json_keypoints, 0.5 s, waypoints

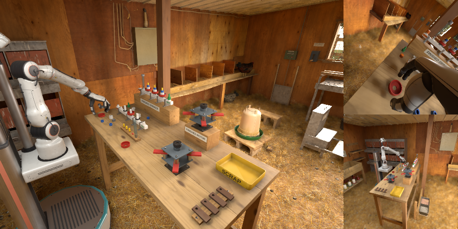R 467 274 907, 0 0 -100, 100 2 0, 77, tips 21 17 177, 34 116 178, 9 116 178, -14 57 94, -31 55 84. Base. Camera 76 -1236 1522, 56 72 -41, 79 -61 0
{"arm": {"points": [466.7, 273.4, 1027.2, 418.0, 272.9, 907.2, 515.4, 275.0, 907.2], "thumb": [21.5, 17.2, 176.6], "index": [34.0, 115.7, 178.2], "middle": [9.1, 116.1, 178.1], "ring": [-13.8, 56.8, 94.0], "little": [-30.6, 55.3, 84.4]}, "base": [0.0, 0.0, 0.000]}

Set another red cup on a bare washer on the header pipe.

{"arm": {"points": [473.9, 276.4, 1005.7, 432.0, 276.0, 885.7, 515.5, 277.7, 885.6], "thumb": [21.6, 25.3, 176.1], "index": [33.5, 112.0, 177.7], "middle": [9.1, 112.4, 177.6], "ring": [-13.8, 57.8, 92.3], "little": [-30.0, 55.8, 83.4]}}
